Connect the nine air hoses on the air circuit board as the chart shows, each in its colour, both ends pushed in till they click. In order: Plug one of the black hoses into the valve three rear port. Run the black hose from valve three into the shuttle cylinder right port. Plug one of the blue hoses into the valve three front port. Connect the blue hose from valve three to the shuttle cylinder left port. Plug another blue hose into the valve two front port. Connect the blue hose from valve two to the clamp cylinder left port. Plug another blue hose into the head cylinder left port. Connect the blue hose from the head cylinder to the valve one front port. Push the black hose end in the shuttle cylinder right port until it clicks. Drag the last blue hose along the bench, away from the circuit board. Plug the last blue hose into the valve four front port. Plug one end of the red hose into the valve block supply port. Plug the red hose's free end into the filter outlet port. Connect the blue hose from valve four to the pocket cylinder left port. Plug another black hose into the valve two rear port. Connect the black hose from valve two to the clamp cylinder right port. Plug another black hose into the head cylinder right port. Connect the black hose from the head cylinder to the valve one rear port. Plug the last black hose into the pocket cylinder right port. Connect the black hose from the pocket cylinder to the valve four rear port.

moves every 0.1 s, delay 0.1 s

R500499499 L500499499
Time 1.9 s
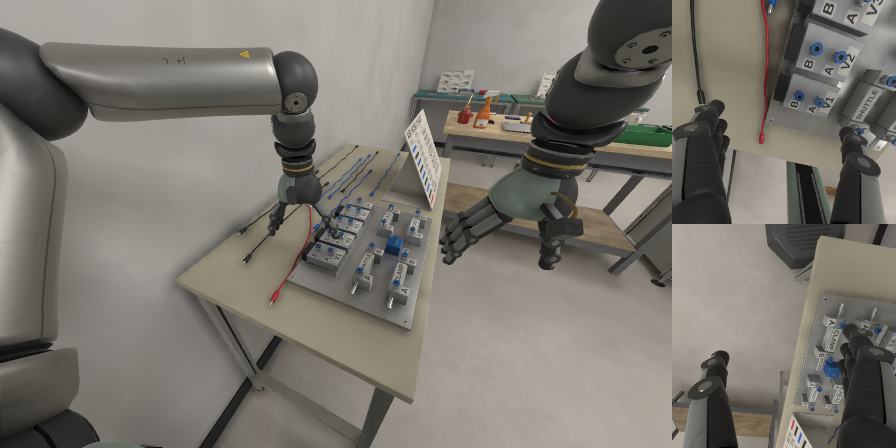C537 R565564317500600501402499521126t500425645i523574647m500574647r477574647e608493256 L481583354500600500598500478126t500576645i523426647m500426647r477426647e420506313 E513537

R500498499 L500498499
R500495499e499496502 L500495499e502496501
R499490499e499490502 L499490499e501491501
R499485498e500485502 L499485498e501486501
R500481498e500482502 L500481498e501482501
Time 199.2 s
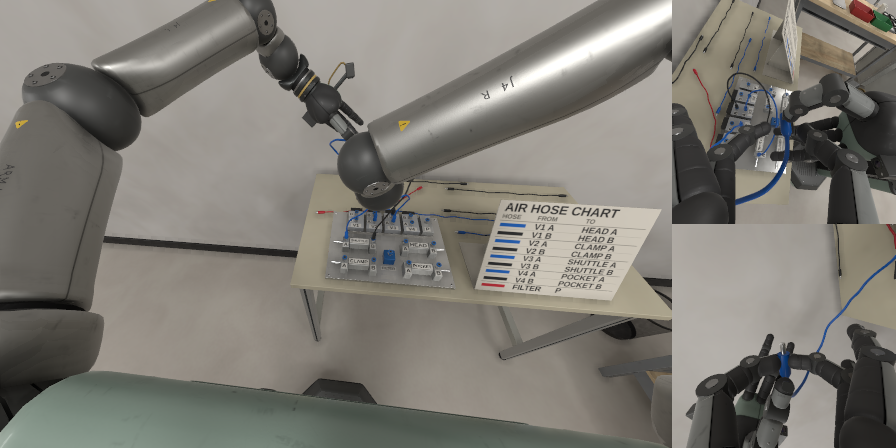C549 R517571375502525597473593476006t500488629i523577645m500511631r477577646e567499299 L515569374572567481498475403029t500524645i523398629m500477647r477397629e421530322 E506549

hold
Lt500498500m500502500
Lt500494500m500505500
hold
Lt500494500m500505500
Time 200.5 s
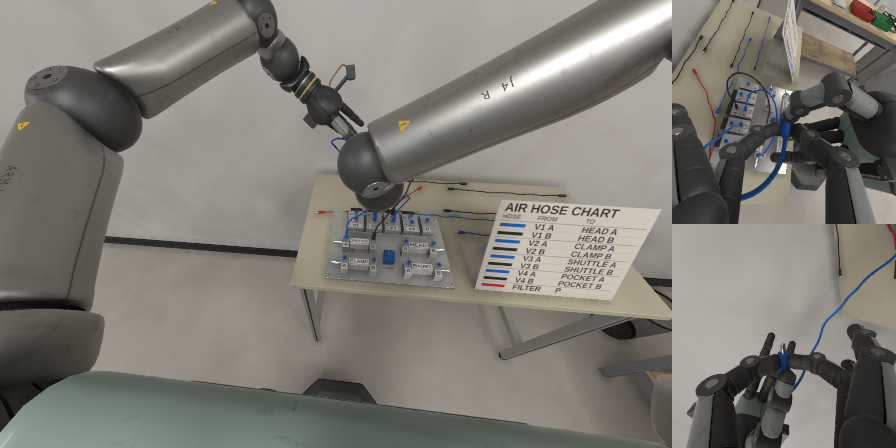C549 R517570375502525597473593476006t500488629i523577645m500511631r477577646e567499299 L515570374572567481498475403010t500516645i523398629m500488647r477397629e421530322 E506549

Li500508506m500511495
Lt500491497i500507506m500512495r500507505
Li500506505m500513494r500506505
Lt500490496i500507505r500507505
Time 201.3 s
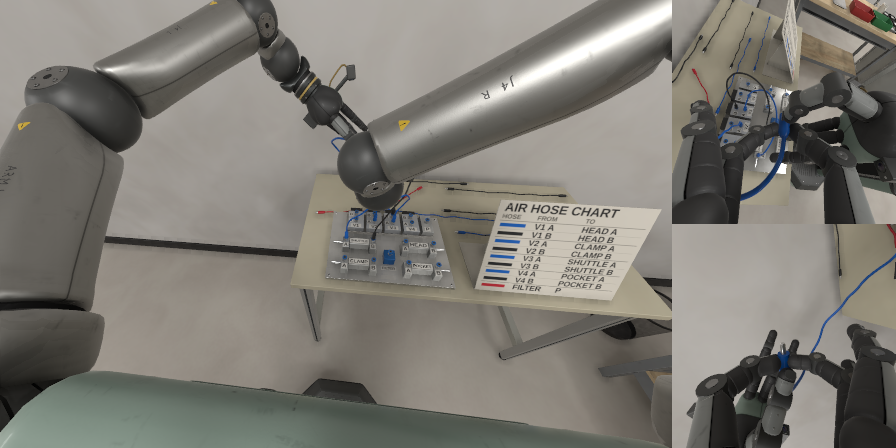C549 R517570375502525597473593476006t500488629i523577645m500511631r477577646e567499299 L515570374572567481498475403007t500513645i523415642m500488646r477412640e421530322 E506549

L500498498m500516493r500507504
Lr500506503
Lt500489495m500517492
Rr500501500 Lt500488495r500503501
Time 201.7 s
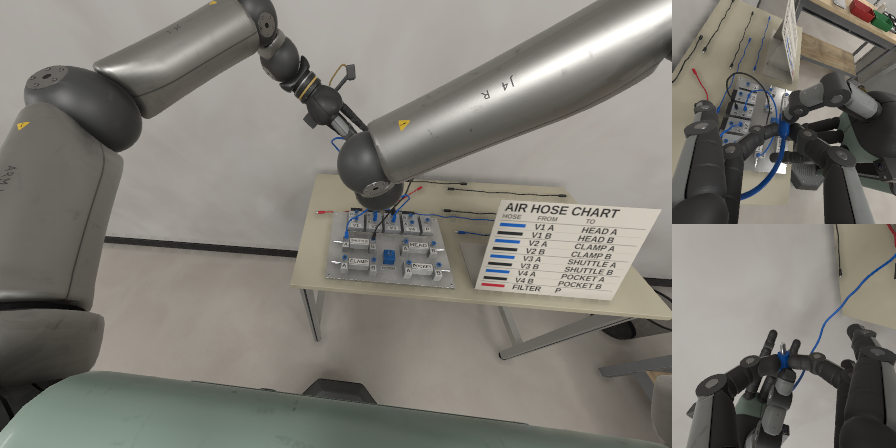C549 R517570375502525597473593476006t500488629i523577645m500511631r477577646e567499299 L515570374572567481498475403007t500513645i523416643m500488647r477419644e421530322 E506549

Lm500518492
Rt500504498m500494497 Lm500519491
Rt500500499m500499500r500499500 Lt500487495
Rt500499500m500501500 Lt500487494m500520490
Rt500499500
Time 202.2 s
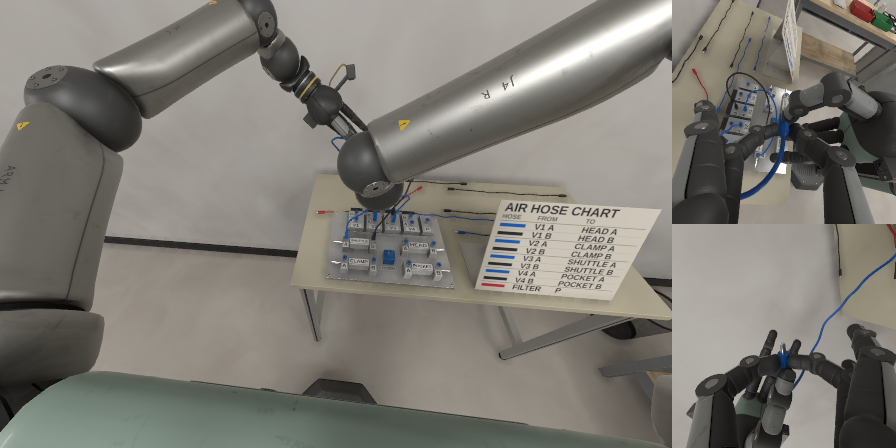C549 R517570375502525597473593476007t500487629i523577645m500511631r477577646e567499299 L515570374572567481498475403006t500512645i523416643m500488647r477422645e421530322 E506549

Rt500499500m500502500 Lt500487494m500521489
Rt500499500m500502500 Lm500522489
Rt500494500i500502499m500505500r500502499 Lt500487494
Rt500489501i500513493m500508500r500513494 Lt500486494
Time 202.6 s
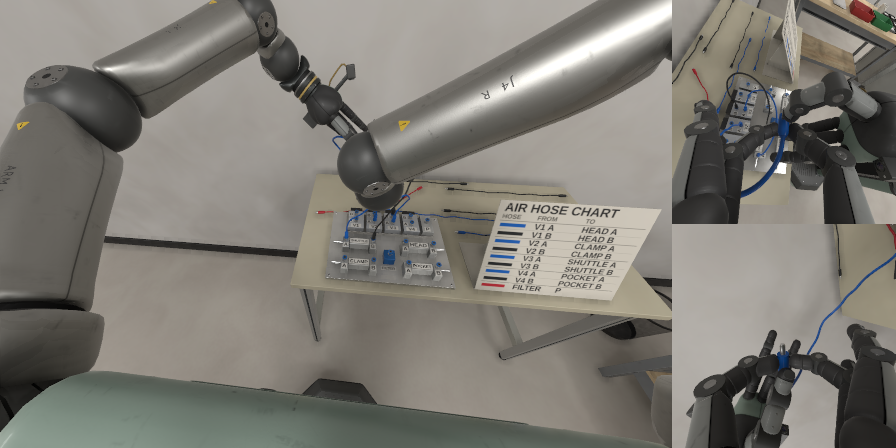C549 R517570375502525597473593476010t500486629i523577645m500513631r477577645e567499299 L515570374572567481498475403006t500512645i523416643m500488646r477422645e421530322 E506549

Rt500486501i500519489m500509500r500517491 Lm500523488
Rt500492500i500519488r500519488
Rt500497500i500513491r500514490 Lm500524487
Ri500508493 Lt500485493
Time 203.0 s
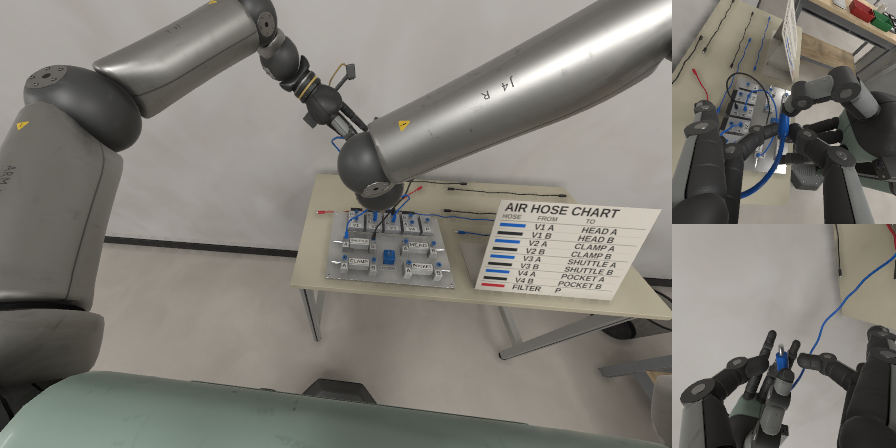C549 R517571375502525597473593476029t500475629i523593637m500521631r477592638e567499299 L515570374572566481498475403006t500512645i523416643m500488646r477422645e421530322 E506549

Rt500501500i500505496r500506495 Lm500525487
Ri500502498
Ri500504496r500502498
Ri500503497
Ri500503497
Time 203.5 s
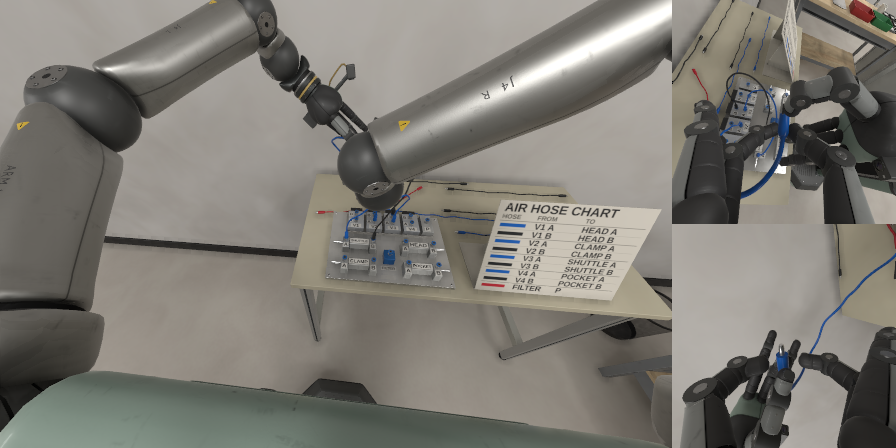C549 R517570375502525597473593476030t500475629i523600631m500523631r477602630e567499299 L515570374572566481498475403006t500512645i523416643m500488646r477422645e421530322 E506549

Ri500502498
R504500497
R509501496
R518502495
R528502493
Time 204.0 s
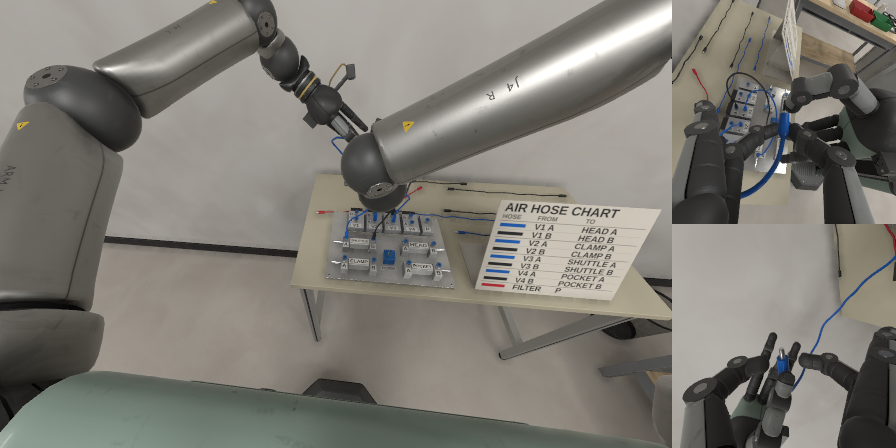C549 R519571375502525597473593476030t500475629i523599632m500523631r477602629e568499299 L515570374572566481498475403006t500512644i523416643m500488646r477422645e421530322 E506549

R539498491e541497488
R549491490e556495477
R551484490498503500500e557493470
R548481490495507499500e542491470
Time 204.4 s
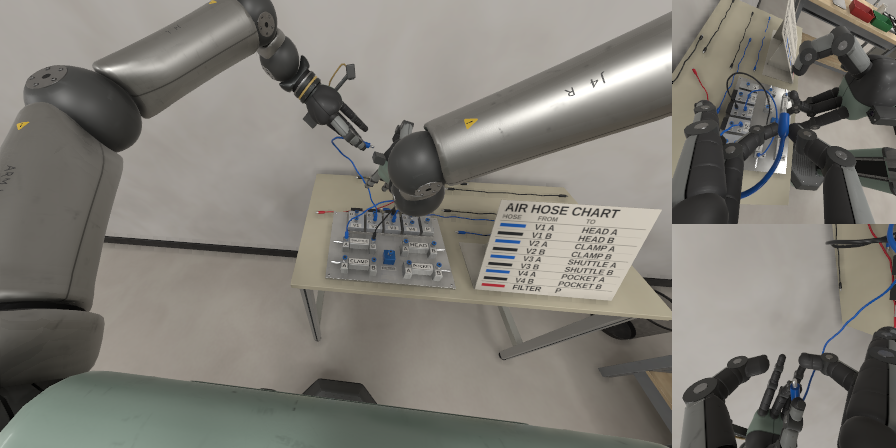C549 R535570372503525597473593476030t500475629i523599632m500523631r477602629e585497293 L515570374572566481498475403006t500512645i523416643m500488646r477422645e421530322 E506549

R540482490491512498500e519487477 L501499497501501501500
R531485491487517498500e496484486 L501499496502503502500
R526486491483520500500e482478487 L504499492505508503500
R524487490481521502500e480477486 L510498486508513505500
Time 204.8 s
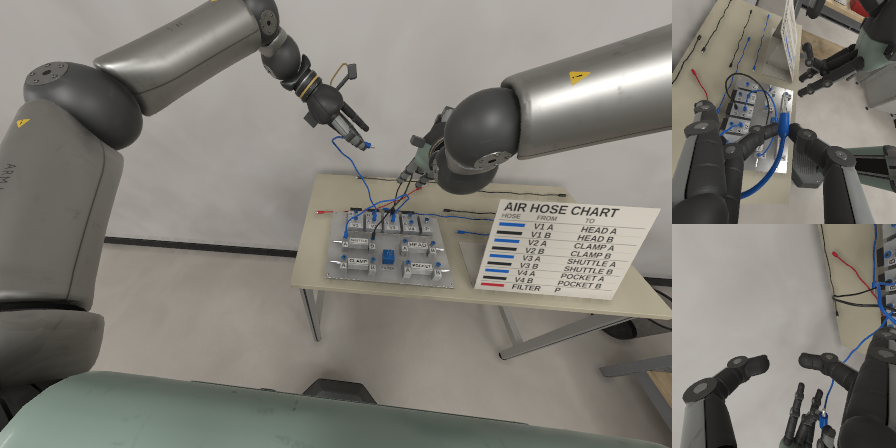C549 R553563369518537591470590469030t500475629i523599632m500523631r477602629e594492283 L515569374571568480496476403006t500512644i523416643m500488646r477422645e422529322 E506549

R526487489480520504500e490486488 L516498480511518508500
R528489489479518507500e497491488 L521498476514521510500
R530489489478516511500e503492487 L522497474515523511500e542464488
R529489489479513514500e510498490 L519497474514524512500e541463484
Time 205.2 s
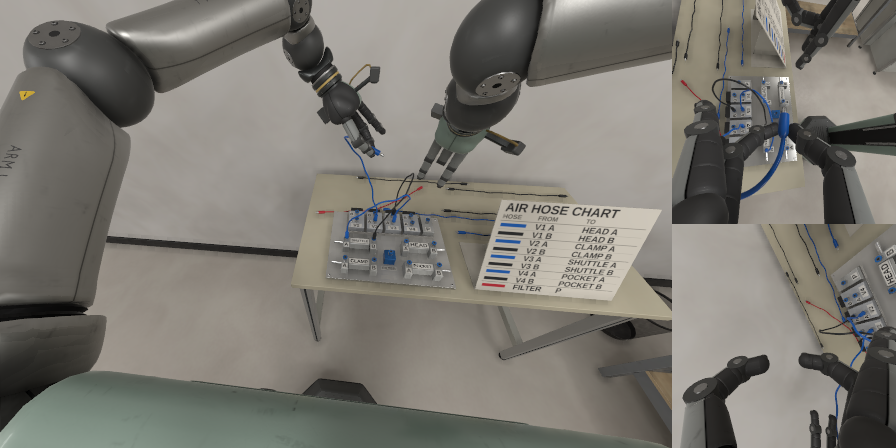C549 R565559365538563568455577454030t500475629i523599632m500523631r477602629e591484275 L521569366557578476473490404006t500512644i523416643m500488646r477422645e434519320 E506549

R528488489480510517500 L511498476514524512500e539467482
R527489490482508520500 L502500479514523512500e532471481
R527490490484506522500 L493502482514523512500
R528490489486504524500 L486502483513523513500
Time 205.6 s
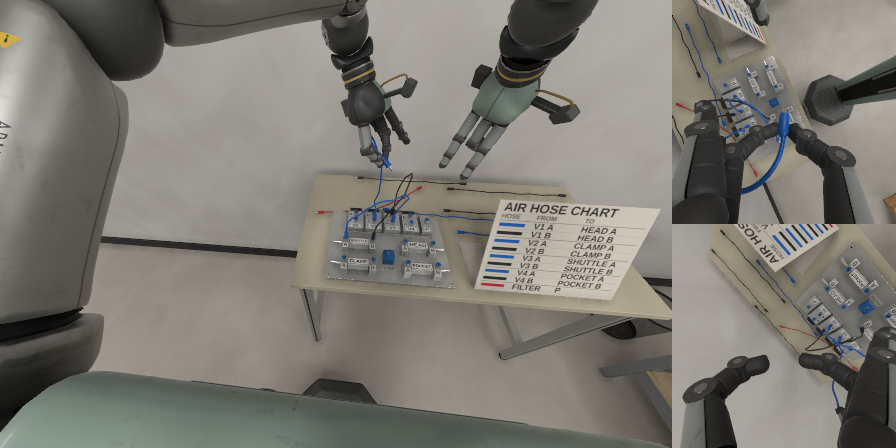C549 R577555360528588540432547444030t500475629i523599632m500523631r477602629e598485271 L525570357533592477442501419006t500512644i523416643m500488646r477422645e448504313 E506549

R528490489489502526500 L482503484513523513500
R528491489492500527500 L482504487514523511500
R527491489495499528500 L483505491516523510500
R527491489498499529500 L482507495517523509500
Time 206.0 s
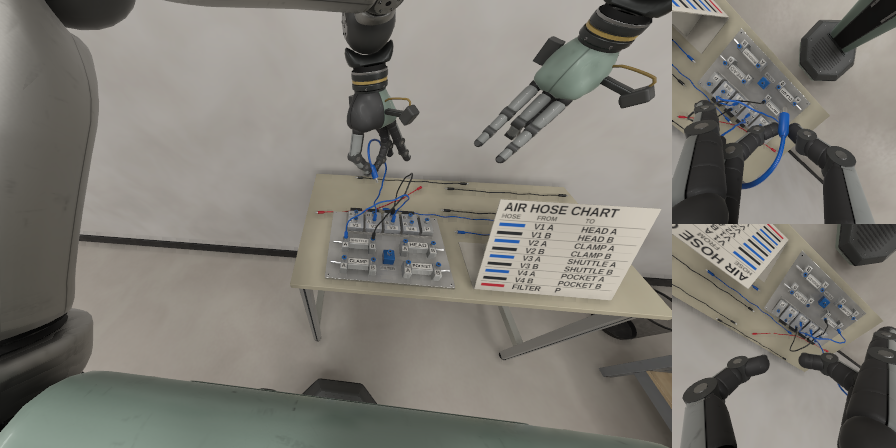C549 R589551356493597523420508441030t500475629i523599632m500523631r477602629e611492267 L518572351510599489417502444006t500512644i523416643m500488646r477422645e452494305 E506549

R526492489501498529500 L483508498517523507500
R525493489504497529500 L484509499517523506500
R524494490506497527500 L486509497517524504500
R522494490508498525500 L488511492517524502500
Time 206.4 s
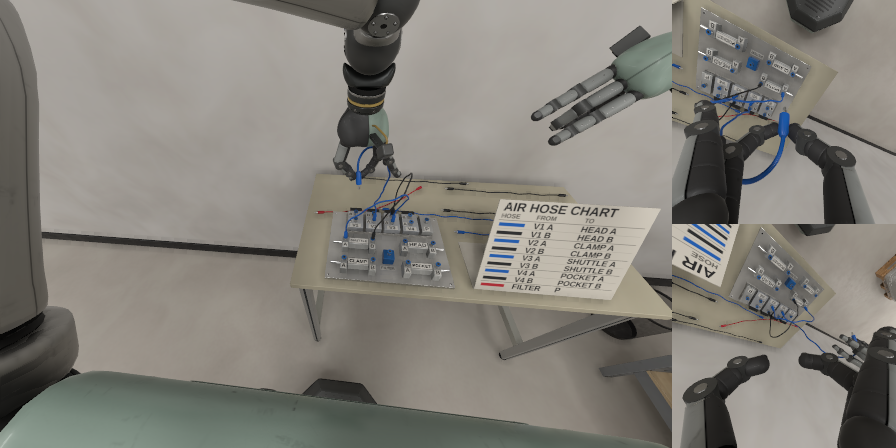C549 R600548352451584522426473438030t500475629i523599632m500523631r477602629e624503262 L511575351499599513403502477006t500512644i523416643m500488646r477422645e447488300 E506549

R516495491507499520500 L489512488516524501500
R510497493505499514500 L491514485515525499500
R504497496503499508500 L492518486513523498500
L492526488510518499500e485506505
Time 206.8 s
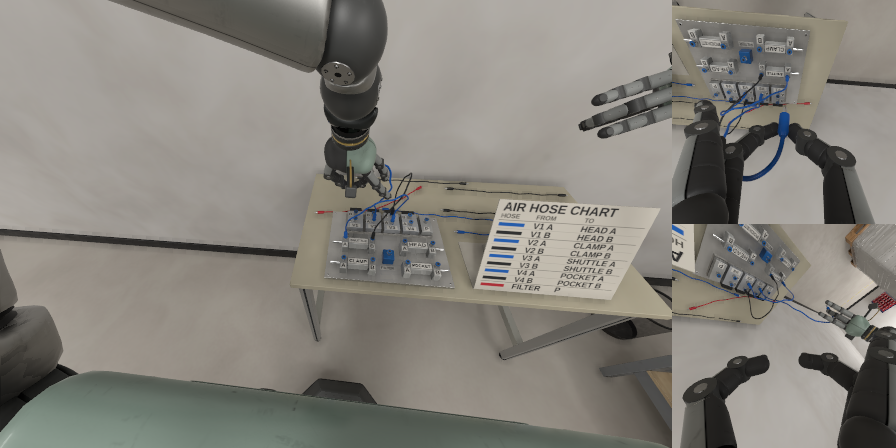C549 R608546349428563527438458433030t500475629i523599632m500523631r477602629e632513257 L507581347506593536401501514006t500512644i523416643m500488646r477422645e435485297 E506549

R498500500 L495536492507512499500e498511512
L497546495504507499500e508518520
R500500499 L499552498e515524525
L500555501i500495497m500526486
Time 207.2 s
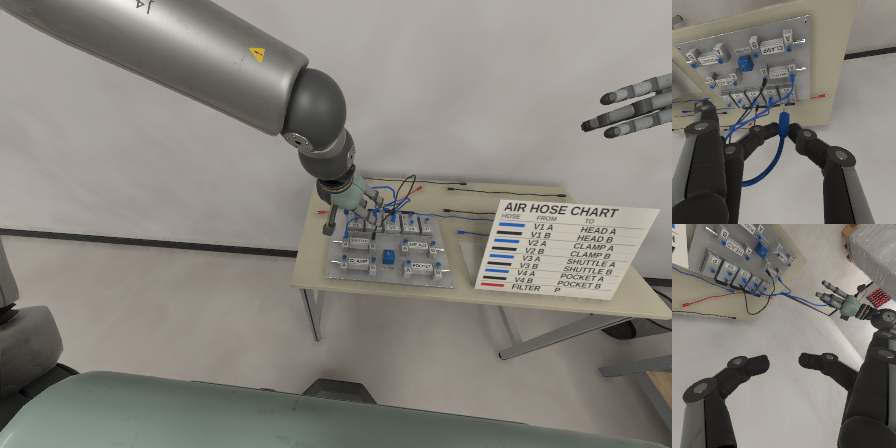C549 R609545349426561527440457432030t500475629i523599632m500523631r477602629e633513258 L506596344516588544406500534006t500512644i523416643m500488646r477422645e434489301 E506549

L500556502500500500500
L499556503
L499552503e508547529
Re500499498 L499549504e501553528
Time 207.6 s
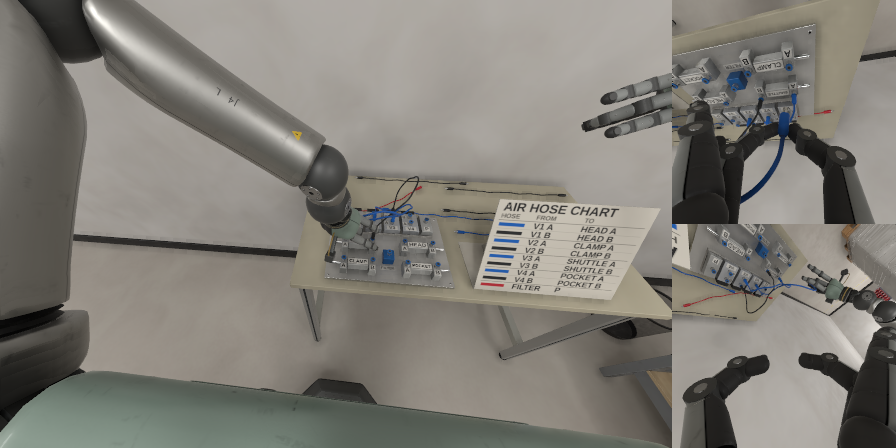C549 R609546349426561527440457433030t500475629i523599632m500523631r477602629e632513257 L506618345516588544406500534006t500512644i523413641m500488646r477422645e440504313 E506549

L500542505e495554524
L500535505e497544517
L500525505e501528509
L500516503e501519505
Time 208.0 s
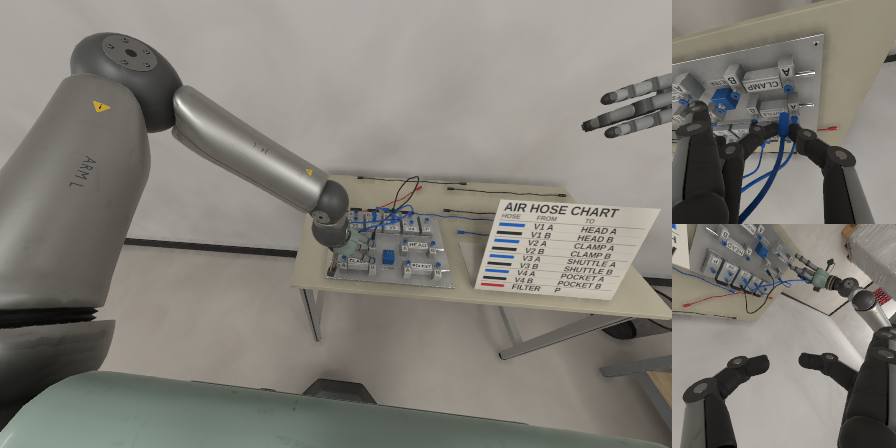C549 R609546349426562527440457433030t500475629i523599632m500523631r477602629e633513256 L507640347516588544406500534006t500512644i523411640m500489646r477422645e440525323 E506549

L500508501e499512503
Le499507502
hold
L499499499500500500500
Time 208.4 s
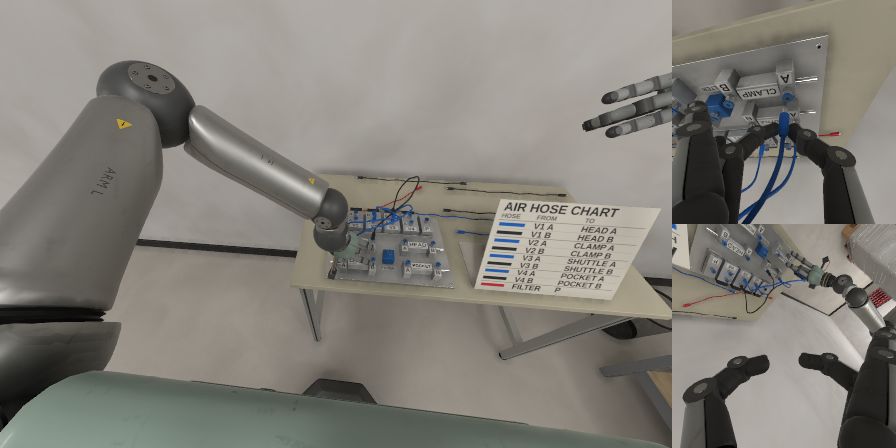C549 R609545349426561527440457433030t500475629i523599632m500523631r477602629e633513256 L507644349516588544406500534006t500512644i523411640m500489646r477422645e439530325 E506549

hold
hold
hold
R496499499 L498499499
R495499499
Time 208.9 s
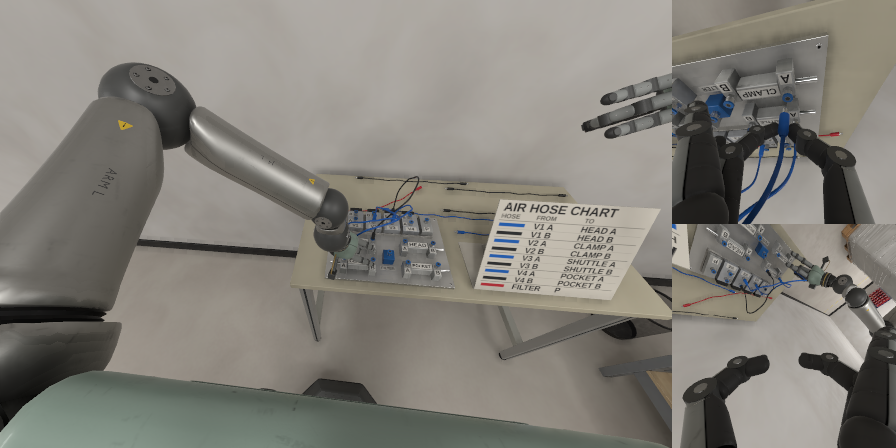C549 R609546349426561527440457433030t500475629i523599632m500523631r477602629e633513256 L507644349516588544406500534006t500512644i523411640m500489646r477422645e439530325 E506549

L498499500
hold
hold
hold
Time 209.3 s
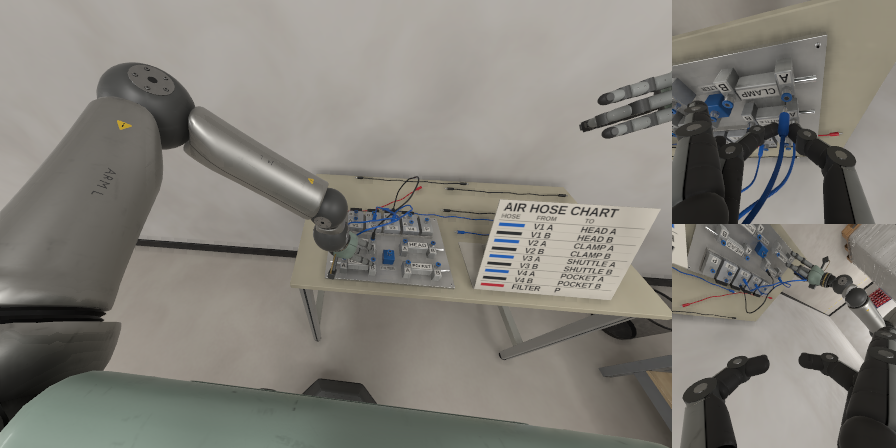C549 R608546349426562527440457433030t500475629i523599632m500523631r477602629e633514256 L507644349516588544406500534006t500512644i523411640m500489646r477422645e439530325 E506549

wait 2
L499500499
L499502499
L498505500e499509502
L498507500e496514503
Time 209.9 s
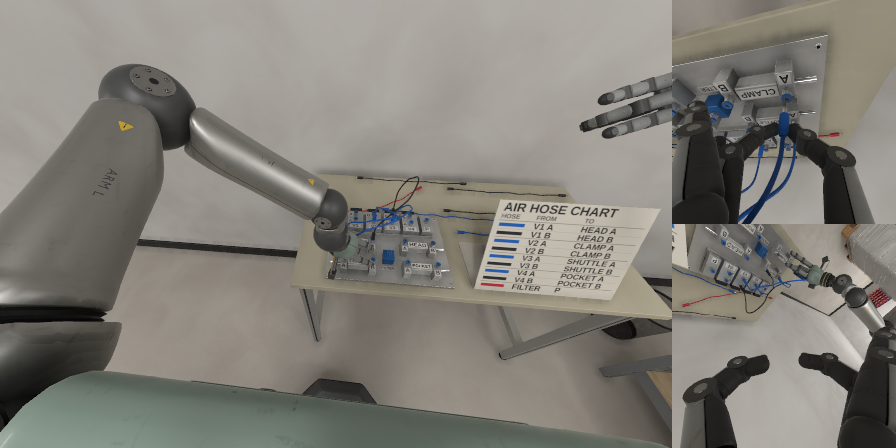C549 R608546349426561527440457433030t500475629i523599632m500523631r477602629e633514256 L507645349516588544406500534006t500512644i523411640m500489646r477422645e439530325 E506549

L498506500e495515503
L498503500e496511502
Le498507501
L499500499
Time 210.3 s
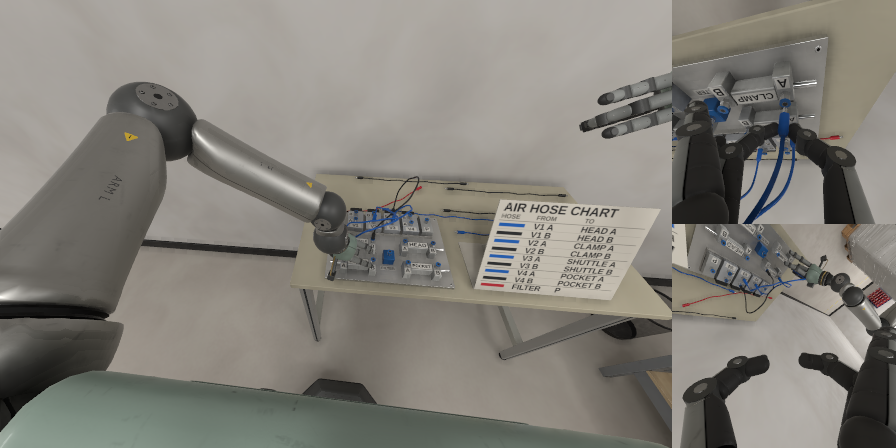C549 R608546349426562527440457433030t500475629i523599632m500523631r477602629e633514256 L507648349516588544406500534006t500512644i523411640m500489646r477422645e437535326 E506549

hold
hold
L499501499
L499502499
L499503498
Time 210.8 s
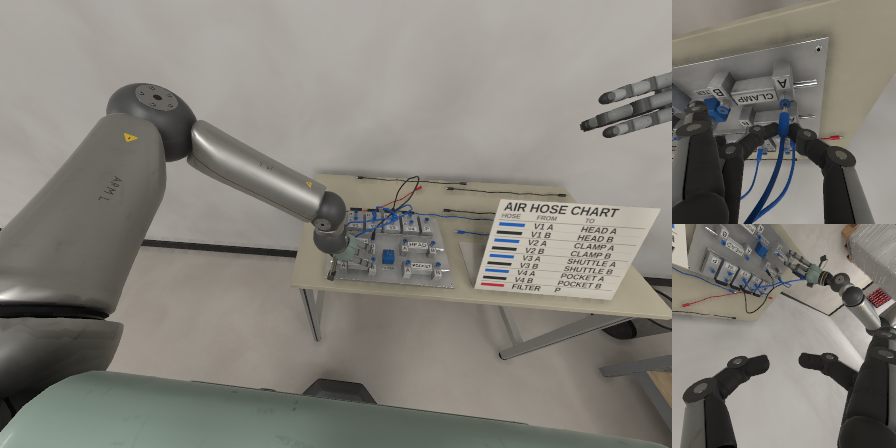C549 R608545349426561527440457433030t500475629i523599632m500523631r477602629e633513256 L507648349516588544406500534006t500512644i523411640m500489646r477422645e436536326 E506549

L499504498
L499504499
L499502500
hold
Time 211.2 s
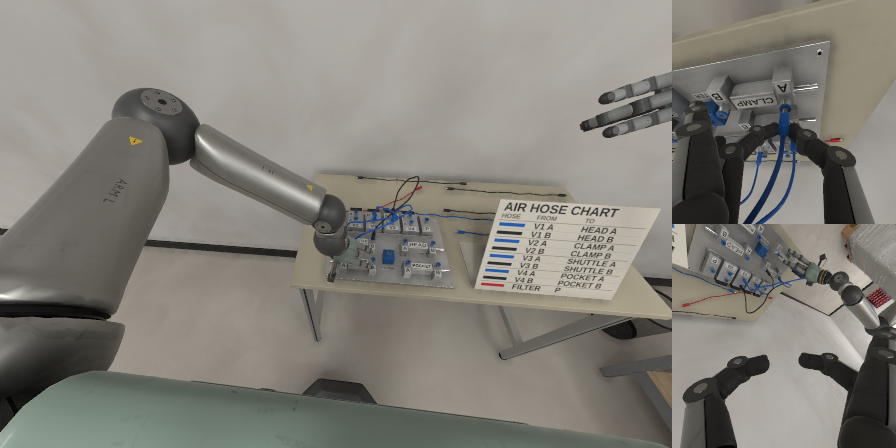C549 R608545349426561527440457433030t500475629i523599632m500523631r477602629e633513256 L507650349516588544406500534006t500512644i523411640m500489646r477422645e437537326 E506549

hold
L498500499t500483492m500530482
Lt500477488m500537475
L497501499t500476487m500538474
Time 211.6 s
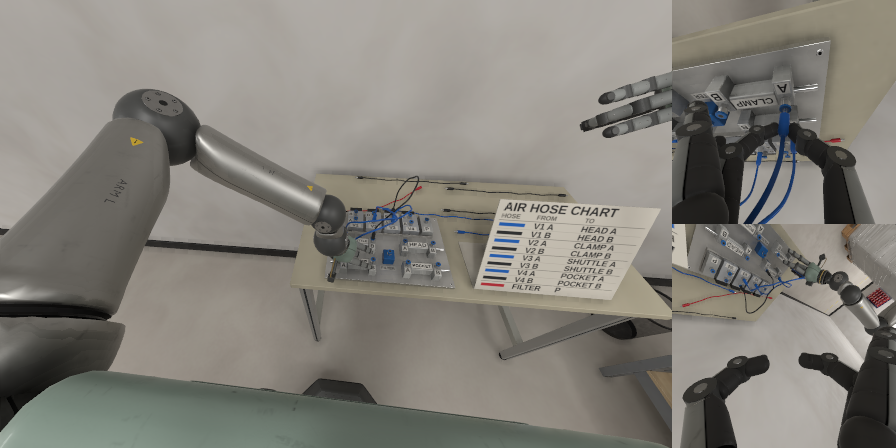C549 R608545349426561527440457433030t500475629i523599632m500523631r477602629e633513256 L507650349516588544406500534005t500512644i523411640m500489646r477422645e437538326 E506549

L497503500
L498505500
L498508499
L498509499
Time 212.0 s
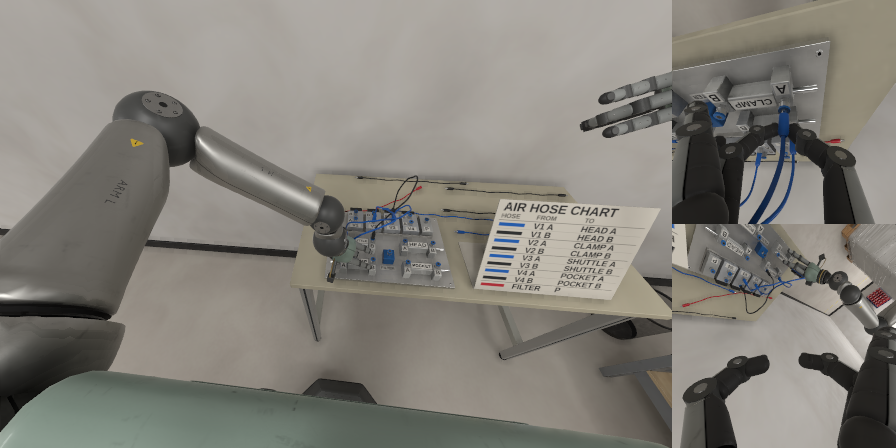C549 R608545349426561527440457433030t500475629i523599632m500523631r477602629e633513256 L507650350517588544406501534005t500512644i523411640m500489646r477422645e436538326 E506549

L497510498
L497509498
hold
L498503498
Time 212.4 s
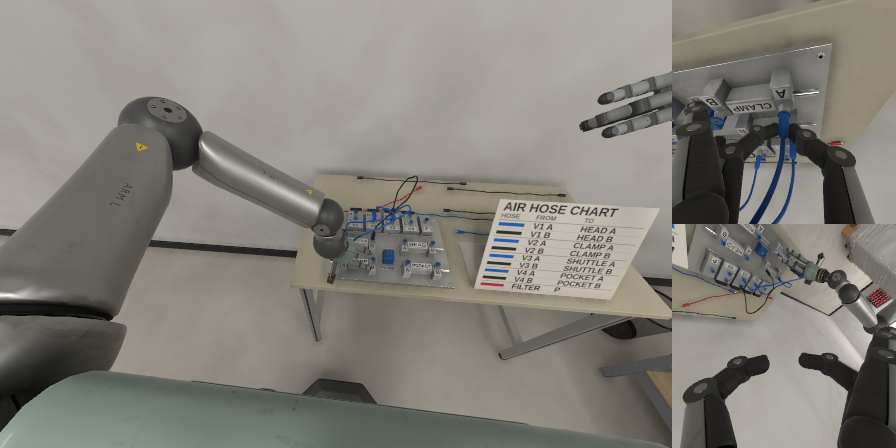C549 R608545349426561527440457433030t500475629i523599632m500523631r477602629e633514257 L507653350517588545406501534004t500511644i523411640m500489645r477422645e436540327 E506549

L498501498
L498499498
L498497498
hold
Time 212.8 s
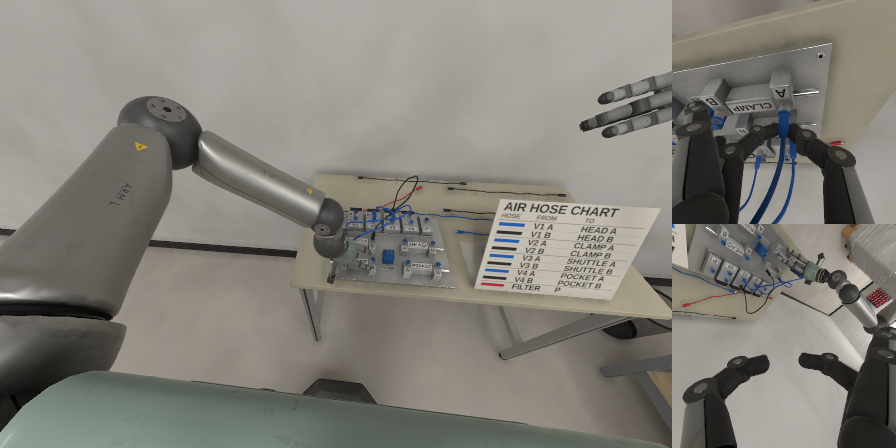C549 R608545349426561527440457433030t500475629i523599632m500523631r477602629e633513256 L507652350517588544406501534004t500511644i523411640m500489646r477422645e436540326 E506549

hold
Lt500482492m500530483
Lt500494498m500511496
Lt500501500m500500501
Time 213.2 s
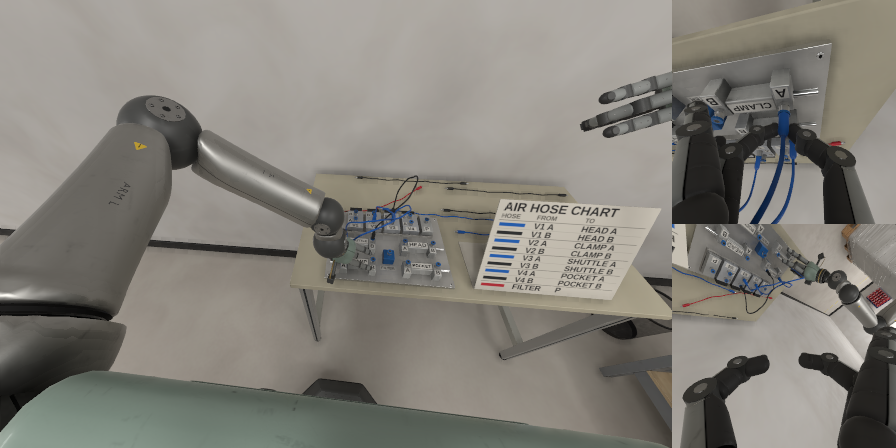C549 R608545349426561527440457433030t500475629i523599632m500523631r477602629e633513256 L507652349517588544406501534005t500512644i523411640m500489646r477422645e436540326 E506549

Lm500499500
hold
Lt500500499
Lt500503500m500499499
Lt500508500i500495497m500495499r500492496
Lt500509500i500494496m500493499r500484491
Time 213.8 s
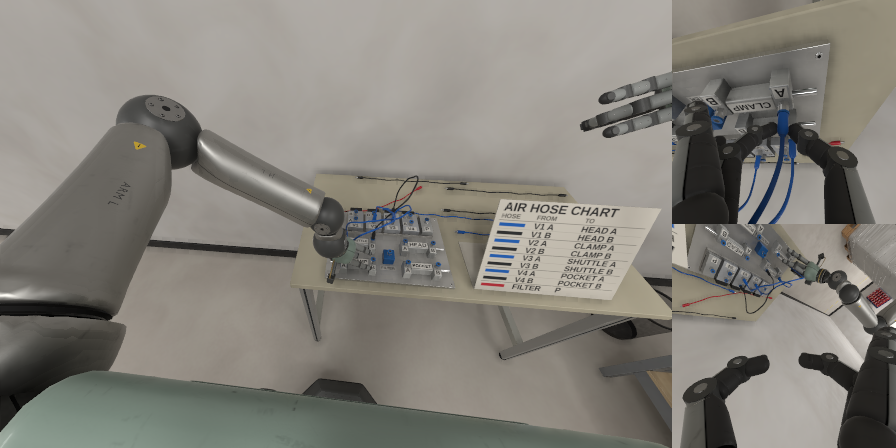C549 R608545349426561527440457433030t500475629i523599632m500523631r477602629e633513256 L507652349516588544406500534011t500514644i523411640m500486647r477422645e436539326 E506549

Lt500506500i500489491r500483490
Li500491493m500497500r500484490
Li500492493m500500501r500489492
L498499499i500495495r500493494
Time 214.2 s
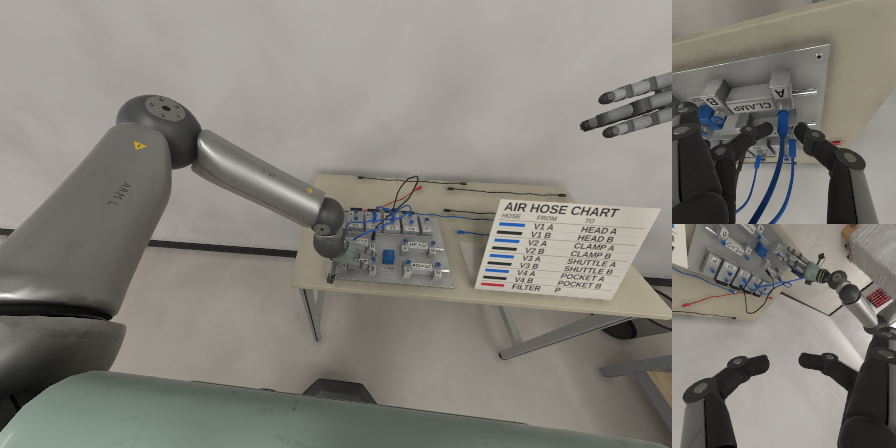C549 R608545349426561527440457433030t500475629i523599632m500523631r477602629e633513256 L507652349516588544406500534024t500521645i523403634m500479646r477405636e436539326 E506549

L498498496
L497495492i500496496r500498498
L494491487i500496496
L492487482i500496496e499488498
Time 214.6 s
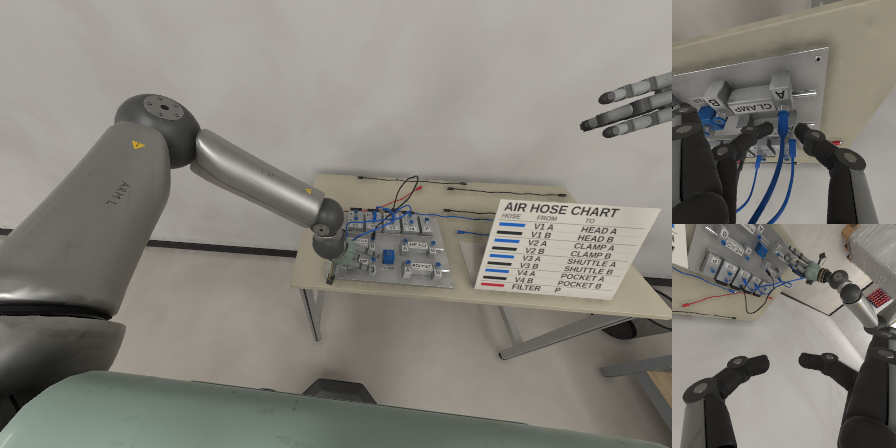C549 R608545349426561527440457433030t500475629i523599632m500523631r477602629e633513256 L506651348516588544406500534024t500521645i523402633m500480647r477399630e436539326 E506549

L491481477
L490474474
L490468473
L491465474i500496496
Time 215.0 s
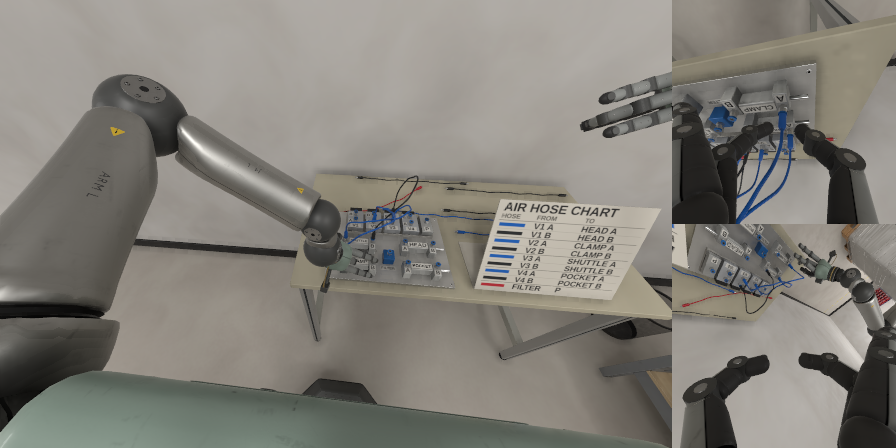C549 R608545349426561527440457433030t500475629i523599632m500523631r477602629e633513256 L502643339517588544406501534024t500521645i523402633m500480647r477398629e434532325 E506549

L492458479e497465489
L494449485
L497441492
L498435496i500496496e481457475
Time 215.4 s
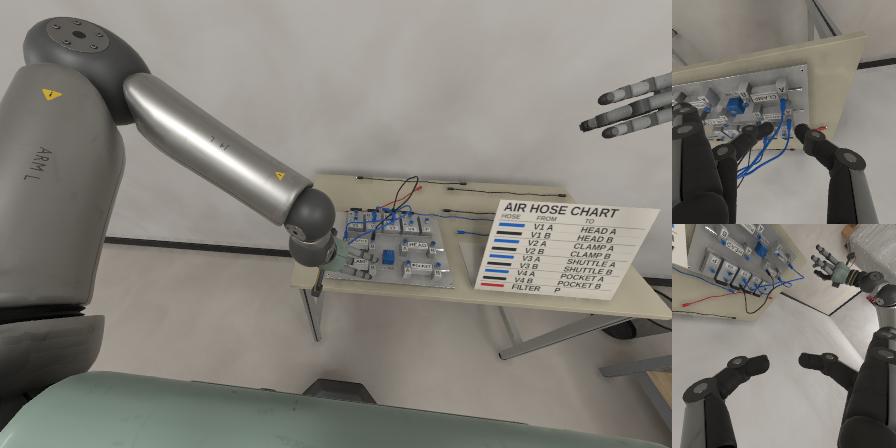C549 R608546349426561527440457433030t500475629i523599632m500523631r477602629e633514256 L499626330517588544406500534024t500521645i523402633m500480647r477398629e432518320 E506549

L499434499e479459472
L500438499e480466473
L499451499e484477479
L500467499e490486486
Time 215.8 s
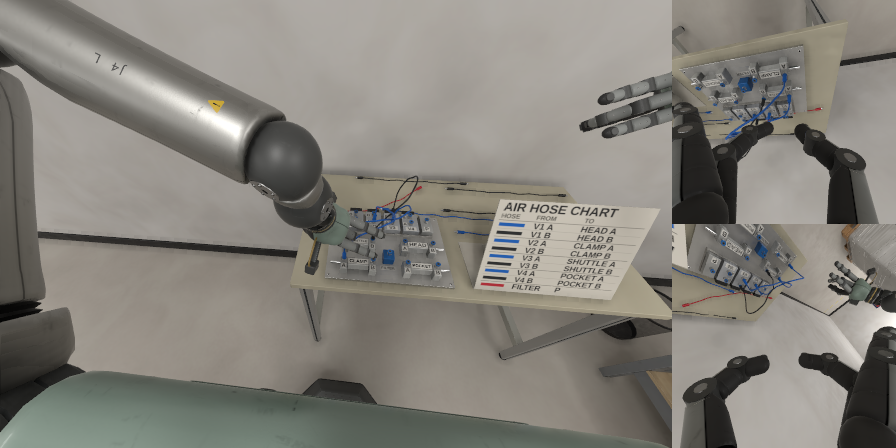C549 R608545349426561527440457433030t500475629i523599632m500523631r477602629e633514257 L499598330516588544406500534024t500521645i523403634m500480647r477398629e423500309 E506549

L500484500i500496496e496494494
Le499498499
L499499499
hold
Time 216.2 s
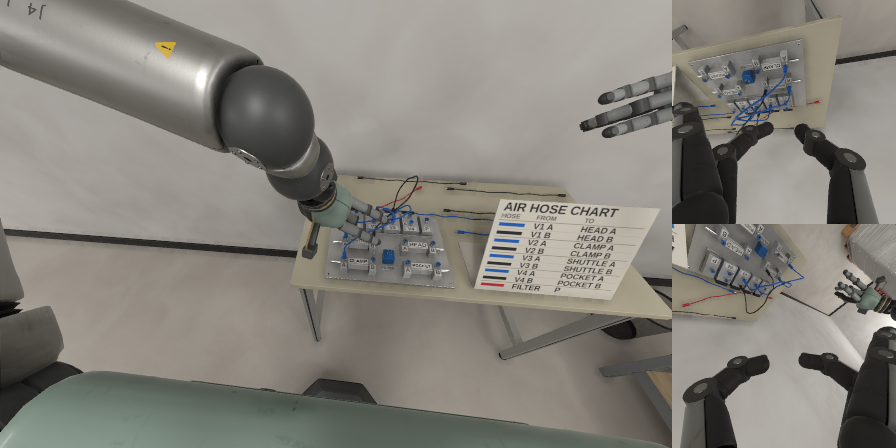C549 R608545349426561527440457433030t500475629i523599632m500523631r477602629e633513257 L499589330516588544406500534023t500521645i523403634m500480647r477398629e420496305 E506549

Li500496497
B502496500
B507488500
Li500496496 B512478500
